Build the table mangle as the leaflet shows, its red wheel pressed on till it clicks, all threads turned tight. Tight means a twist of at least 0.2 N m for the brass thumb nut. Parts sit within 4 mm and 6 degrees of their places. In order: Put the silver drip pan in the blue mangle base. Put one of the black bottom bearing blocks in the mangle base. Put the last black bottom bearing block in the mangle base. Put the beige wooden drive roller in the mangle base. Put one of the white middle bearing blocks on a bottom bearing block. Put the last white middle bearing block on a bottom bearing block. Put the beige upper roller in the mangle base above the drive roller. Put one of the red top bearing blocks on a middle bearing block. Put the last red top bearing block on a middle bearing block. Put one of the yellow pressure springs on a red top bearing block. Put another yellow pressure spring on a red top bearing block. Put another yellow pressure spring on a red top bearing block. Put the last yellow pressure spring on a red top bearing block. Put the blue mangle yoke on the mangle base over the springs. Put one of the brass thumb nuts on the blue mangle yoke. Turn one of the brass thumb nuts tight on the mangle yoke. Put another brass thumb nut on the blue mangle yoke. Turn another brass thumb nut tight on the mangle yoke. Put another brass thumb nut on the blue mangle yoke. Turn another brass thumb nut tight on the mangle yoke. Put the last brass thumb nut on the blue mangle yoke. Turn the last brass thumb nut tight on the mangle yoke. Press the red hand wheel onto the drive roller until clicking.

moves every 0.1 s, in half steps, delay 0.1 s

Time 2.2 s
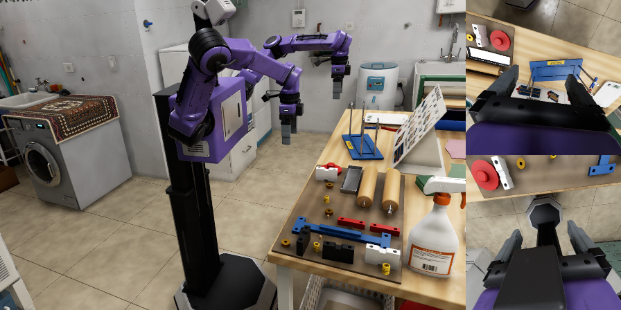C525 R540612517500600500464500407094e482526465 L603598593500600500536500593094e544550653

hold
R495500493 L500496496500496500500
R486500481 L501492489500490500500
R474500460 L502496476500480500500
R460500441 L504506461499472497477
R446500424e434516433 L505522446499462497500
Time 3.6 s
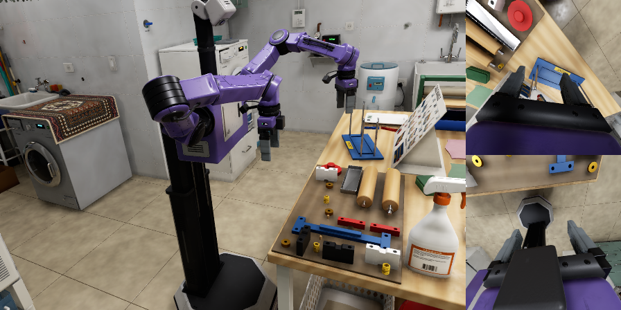C525 R519612486501600501464501407094e455550432 L606610573503600501483499598071e550543636

R431500398e408654465 L505556441500448496500
R429502397e410652484 L507558442500448496500
R429500397 L507556442500448496500
R429502397 L506558444500450496500
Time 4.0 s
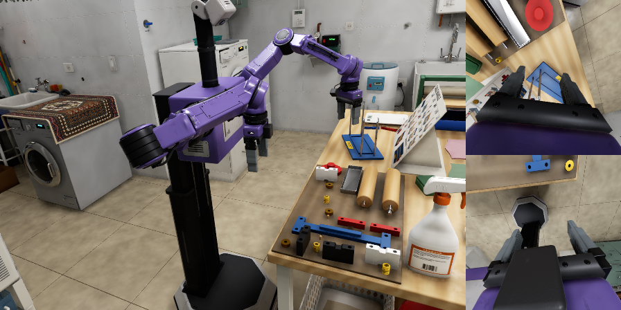C525 R508612470501600501464501407094e439575424 L607619564504600503456499590071e554541625

R431500398e422612530 L506558444500450496500e518510427
R431502398e419580539 L505560446502450497500e518516427
R429502397e412544547 L505562446501450498500
R428500396e414522551 L506562448501450498500
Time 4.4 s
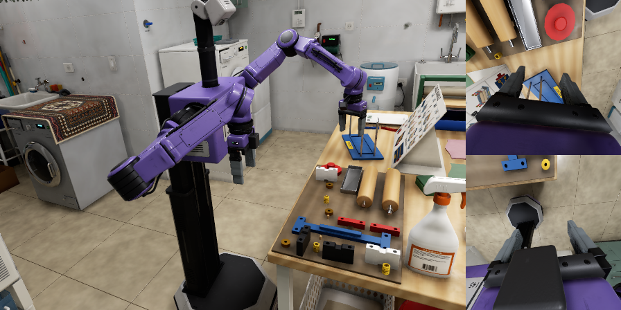C525 R497612454501600501464502407094e427595428 L608628555505600505433499574071e557543613

R428498396e416508552 L504564447501450498500
R431498402e430500548 L504562452502454497500
R439498413e443494541 L503560458501462498500
R450500429e456492533 L503554470499474497500
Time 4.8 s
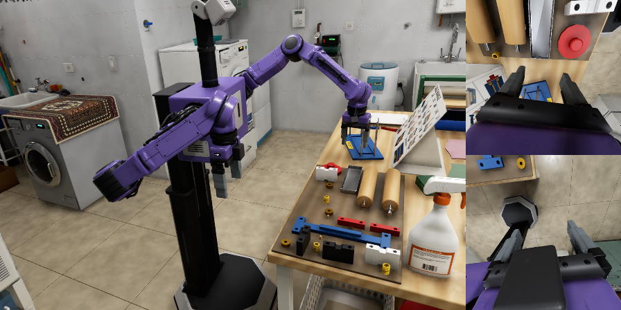C525 R487612438501600501464501407094e413598436 L609638547504600507415499553071e559547601

R463498447 L502546480
R476498466 L502536492
L502524497
L500514500
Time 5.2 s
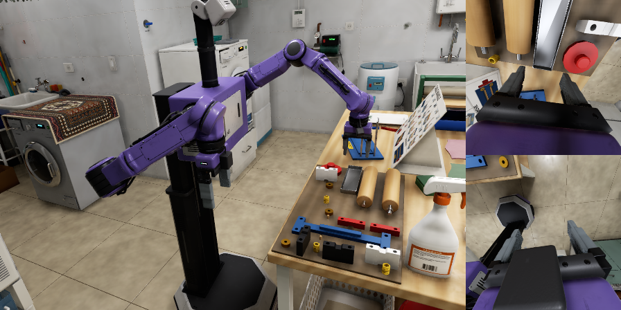C525 R480612429500600501464501407094e407598440 L609646542504600508410500543071e561551596

L500506500
hold
R500500500
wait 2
L499512502
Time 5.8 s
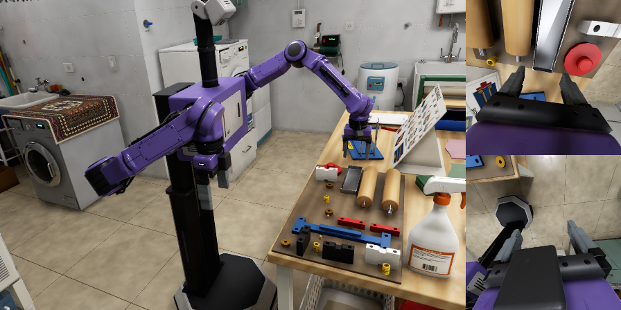C525 R479612428500600500464500407094e407598441 L609648542504600508410500543071e561552595

L501528503502500501500
L500552504
L501568503
L499570502
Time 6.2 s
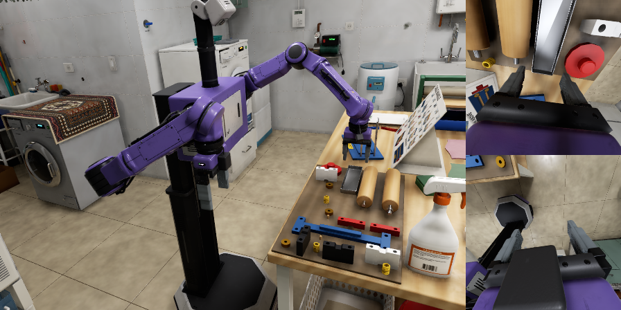C525 R479612428500600500464500407094e407598441 L609652543503600508410500543071e562553594

L500558500
L500540500e509524496
L499526502
hold
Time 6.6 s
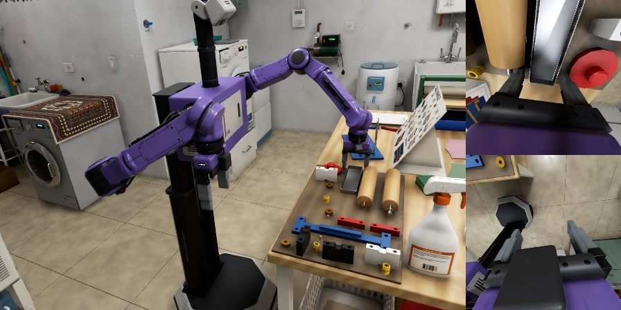C525 R479612428500600500464500407094e407598441 L609661543503600508410499543071e564558592

hold
L500502500
L500500500500500500474
hold
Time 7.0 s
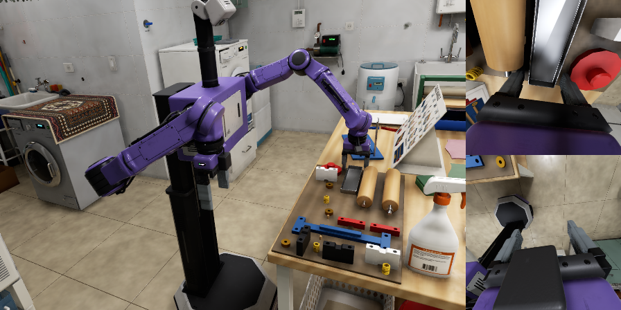C525 R479612428500600500464500407094e407598440 L609663543503600508410500543070e564559592

hold
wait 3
L500494500
L500486500
L500474500
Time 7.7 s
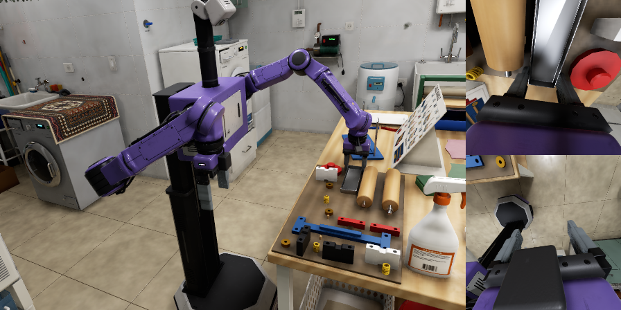C525 R479612428500600500464500407094e407598440 L609662543504600508410500543054e564559592

L500460500
L500446500
L500436500
L500438500
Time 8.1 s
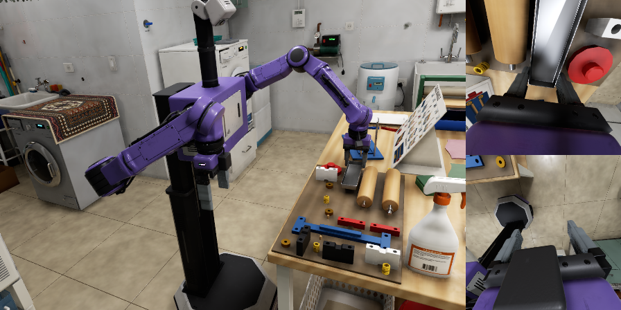C525 R479612428500600500464500407094e407598440 L609656543504600508410500543054e563556593

L498444499e491476516
L498462499e495486513
Le498494508
hold
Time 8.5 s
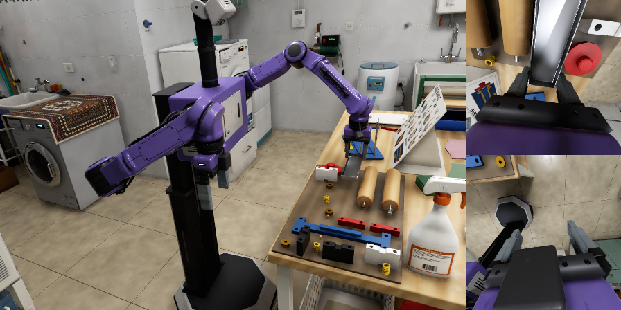C525 R479612428500600500464500407094e407598440 L609648543504600508410500543054e561552595

hold
hold
L500482500
L501460503500498500500
L503430506500496500500
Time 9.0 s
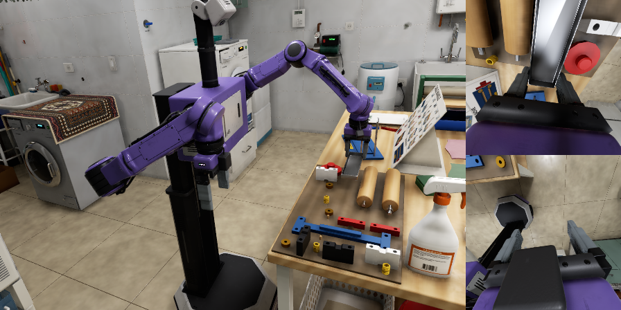C525 R479612428500600500464500407094e407598440 L609647543504600509410500543054e561552595

L506408515500492500500
L511390529499490502500e479456538
L519380547499486502500e477454549
L528382568499486502500e479460559
